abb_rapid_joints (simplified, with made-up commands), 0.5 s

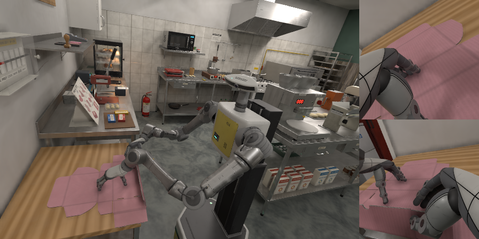R joints 15 34 -20 120 45 -55 57, 607 -141 60, 5 76 -65, 100 -1 6, 22, tips 16 35 132, 24 70 134, 7 75 134, -11 82 131. L joints 47 13 -43 84 15 -78 57, 734 1 16, 3 -13 -99, -100 0 -3, 104, tips 8 13 132, 24 -108 136, 7 -114 133, -11 -116 130. Torso joints 648. Base. Camera 731 831 785, -33 -85 -40, -94 31 13
T_ROB_R: MoveAbsJ [14.8,34.0,-19.8,120.2,44.8,-55.1,56.5], v10, fine, tool0;
T_ROB_R: g_MoveTo 22.0;
T_ROB_R: Set_thumb [16.1,34.5,131.7];
T_ROB_R: Set_index [23.8,70.3,133.8];
T_ROB_R: Set_middle [6.5,75.2,134.0];
T_ROB_R: Set_ring [-11.0,81.8,131.1];
T_ROB_L: MoveAbsJ [46.7,12.8,-42.6,84.2,14.8,-78.1,57.0], v10, fine, tool0;
T_ROB_L: g_MoveTo 103.7;
T_ROB_L: Set_thumb [8.4,12.6,132.1];
T_ROB_L: Set_index [24.5,-108.5,136.0];
T_ROB_L: Set_middle [6.7,-113.8,132.6];
T_ROB_L: Set_ring [-11.1,-115.7,130.0];
Set_torso [648.3];
Set_base [0.0,0.0,0.0];

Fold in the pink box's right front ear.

T_ROB_R: MoveAbsJ [16.6,38.2,-18.3,115.8,52.8,-53.2,53.8], v80, fine, tool0;
T_ROB_R: g_MoveTo 32.4;
T_ROB_R: Set_thumb [14.5,24.5,134.9];
T_ROB_R: Set_index [25.0,73.9,135.6];
T_ROB_R: Set_middle [6.5,74.1,135.7];
T_ROB_R: Set_ring [-11.0,74.6,131.1];
T_ROB_L: MoveAbsJ [46.1,12.6,-42.7,82.6,15.9,-76.9,56.6], v20, fine, tool0;
T_ROB_L: g_MoveTo 103.4;
T_ROB_L: Set_thumb [8.4,11.6,132.0];
T_ROB_L: Set_index [24.5,-113.5,134.5];
T_ROB_L: Set_middle [6.8,-114.4,134.6];
T_ROB_L: Set_ring [-11.1,-116.0,130.0];
Set_torso [647.1];
Set_base [-0.1,0.1,0.0];
